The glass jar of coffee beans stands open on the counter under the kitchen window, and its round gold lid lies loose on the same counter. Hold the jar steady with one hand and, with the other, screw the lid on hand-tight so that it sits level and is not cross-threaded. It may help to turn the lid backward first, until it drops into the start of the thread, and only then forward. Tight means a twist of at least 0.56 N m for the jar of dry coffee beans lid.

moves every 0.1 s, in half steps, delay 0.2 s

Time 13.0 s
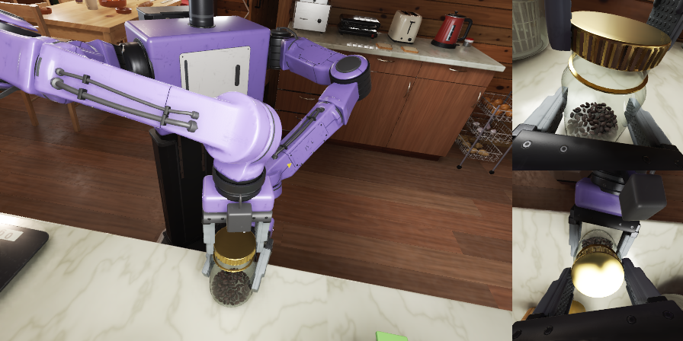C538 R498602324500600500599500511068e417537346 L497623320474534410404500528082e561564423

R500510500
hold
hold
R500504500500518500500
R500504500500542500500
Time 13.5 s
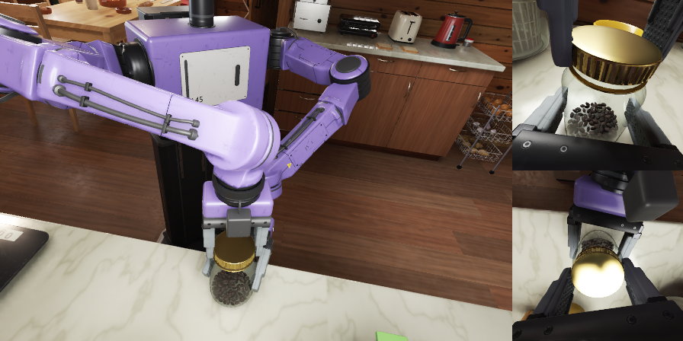C538 R498604324500600500599500511068e417537345 L497623320474534410404500528082e561564423

R500504500500576500500
R500504500500600500500
R500504500500618500500
R500504500500626500500e500502500
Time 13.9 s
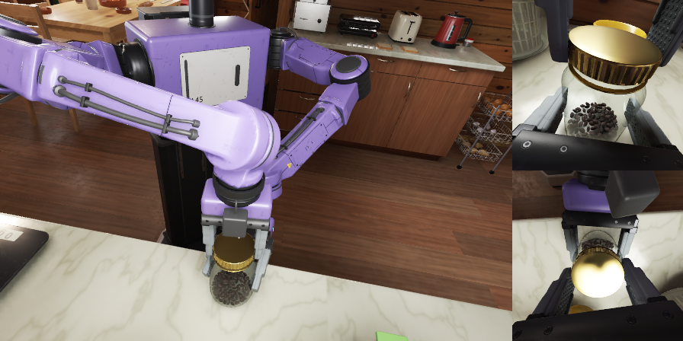C538 R498604324500600500598500482068e417538345 L497623320474534410404500528082e561564423

R500504500500630500500
R500504500500630500500
R500504500500630500500
R500504500500630500500e500500500
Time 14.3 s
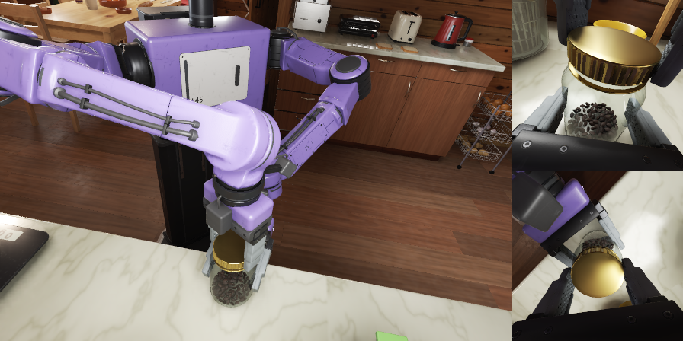C538 R498604324500600500560500420068e417538345 L497623320474534410404500528082e561564423

R500504500500630500500
R500504500500630500500
R500504500500630500500
R498504499500630500500
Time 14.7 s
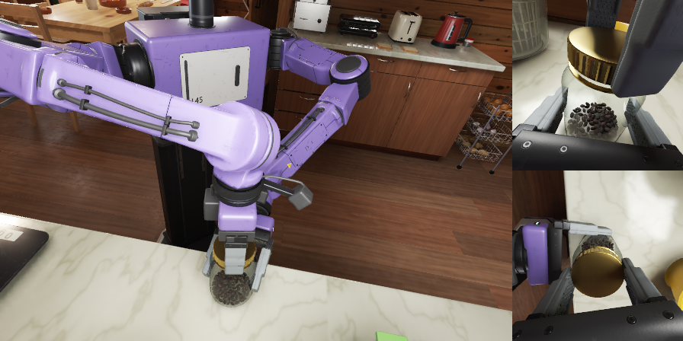C538 R498604324500600500485500401068e417539345 L497623320474534410404500528082e561564423

R498504499500630500500
R498504499500630500500
R500504500500630500500e503502499
R500504500500630500500
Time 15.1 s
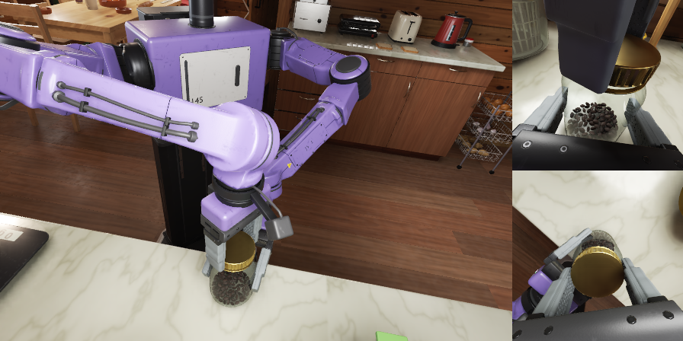C538 R498604324500600500420500440068e417540344 L497623320474534410404500528082e561564423

R500504500500628500500
R500504500500628500500
R500504500500630500500
R500504500500630500500e503502499
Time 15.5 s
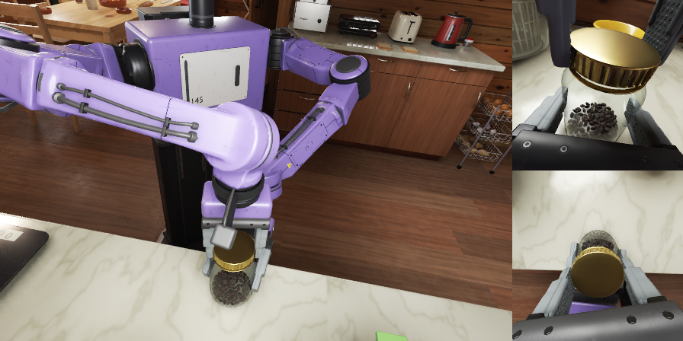C538 R498605324500600500401500514068e416541344 L497623320474534410404500528082e561564423

R500504500500626500500
R500504500500618500500
R500504500500604500500
R500504500500590500500
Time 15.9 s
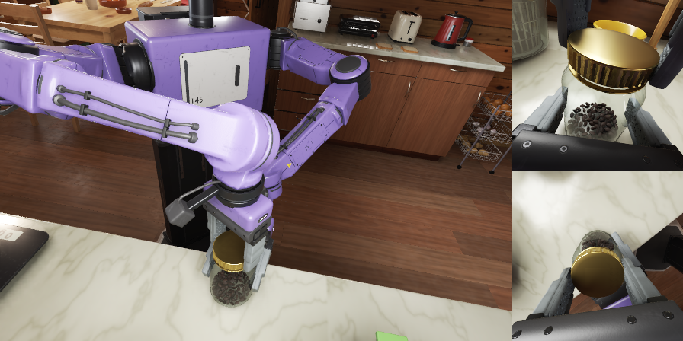C538 R498605324500600500439500579068e417541344 L497623320474534410404500528082e561564423

R500502500500568500500
R500502500500550500500
R500502500500530500500
hold
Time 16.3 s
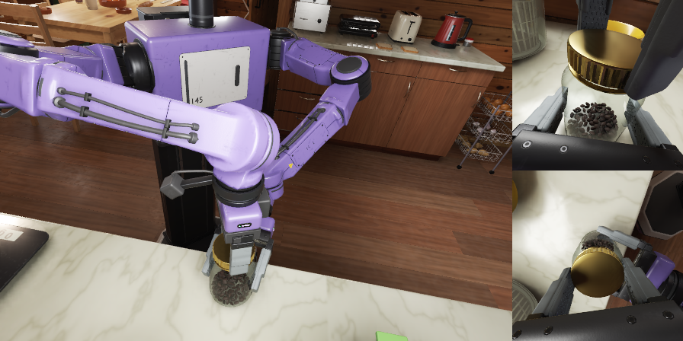C538 R497605324500600500482500598068e416542343 L496623320471534410405500530082e562565424

hold
hold
R500500500500500500500
hold
hold
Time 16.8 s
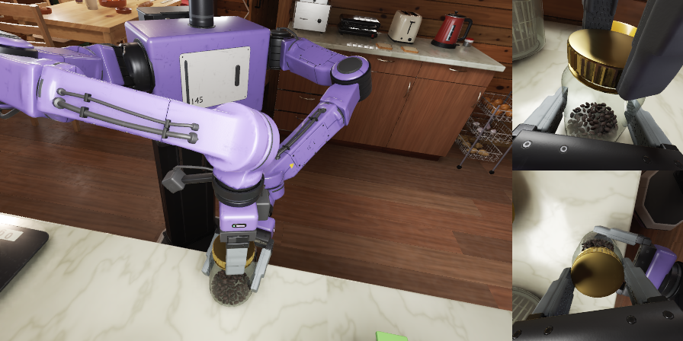C538 R497605324500600500489500599068e416542343 L496623320471534410405500531082e562564424

hold
R500502500500502500513
R501500498
R501492498500500500500
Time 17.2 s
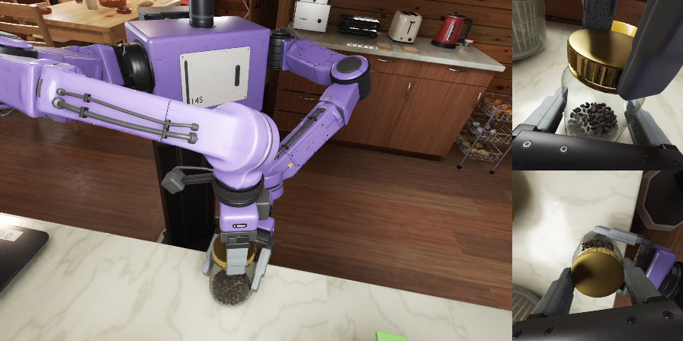C538 R497605324500600500487500599068e416542343 L496623320472534410404500529082e562564423

R500476500
R500456500
R497440501498500499513 L502498501
R495430496489492496500 L511492500500498500500
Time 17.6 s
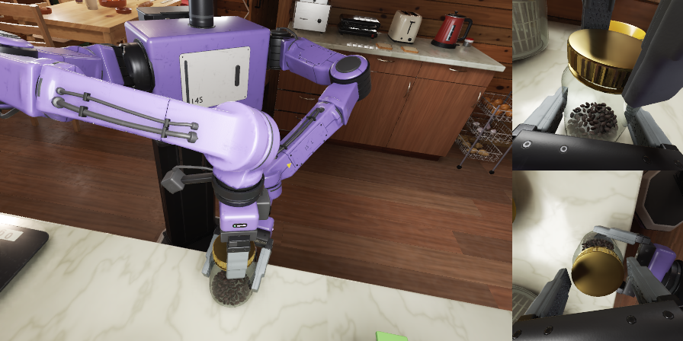C538 R497603324500600500487500599081e416541344 L497623320474534410404500528082e561564423

R490428492474480490500 L525484501500496500500
R479430488455466484500 L551478501500494500500
R468436484439454476500 L576478502500492500500
R456446482429446472500 L593486502500492500500
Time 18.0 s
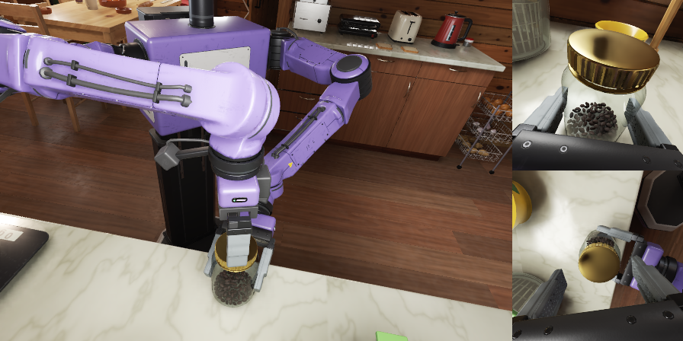C538 R496591322504599491480510598094e410536346 L499622320475534409404500526082e563562425

R449456482425444471500 L600494500500490500500
R450468484427446473500 L594506500500490500500
R455476488432450475500 L583512500500492500500
R469484493445458480500 L561518501500494500500
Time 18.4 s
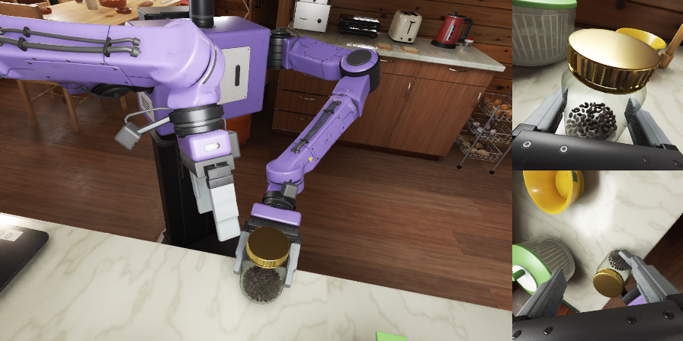C538 R489582319529585456458553574094e386543352 L515620320480534408402500521082e571561431

R478488496461470486500 L540518500500496500500
R490494498477484492500 L519514501
L506508500500498500500
hold
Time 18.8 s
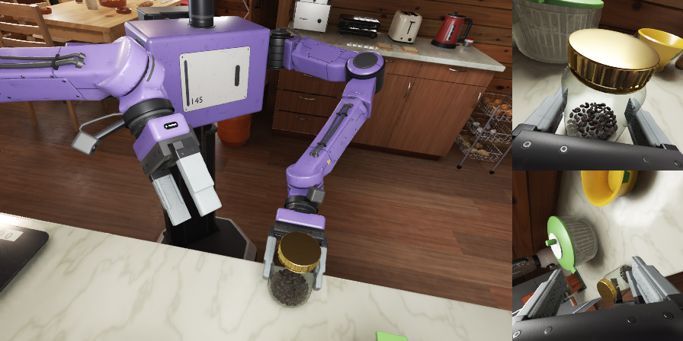C538 R483578318550563441451577541094e372556358 L525623320483535408402500518082e574565434

hold
hold
L500502500500500500512
hold
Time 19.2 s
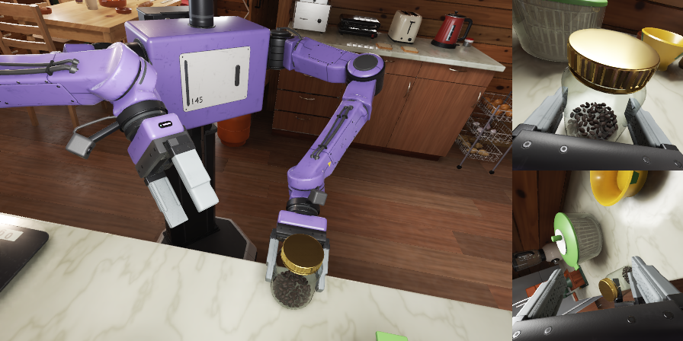C538 R483578318552561440452578539094e372557358 L526624320484534407401500517082e574565434

hold
L500498500
R499500502 L501498509503500499500
L504496525504500499500
L508490548509500499500
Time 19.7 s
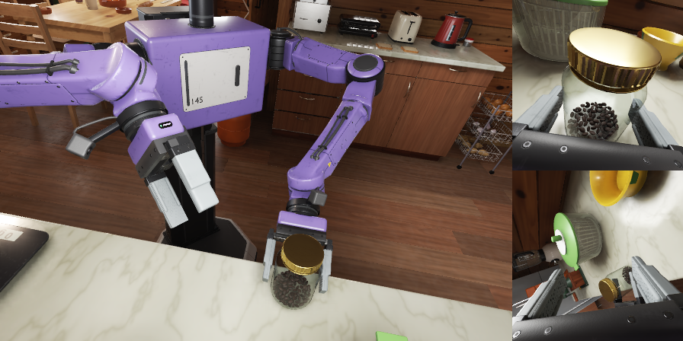C538 R483578318552561440452578539094e372557358 L526624320484534407401500517094e574565434

L515482571513500498500
L516472585518500496500e517408542
L518466590520500497500e512398549
L515458586520500497500
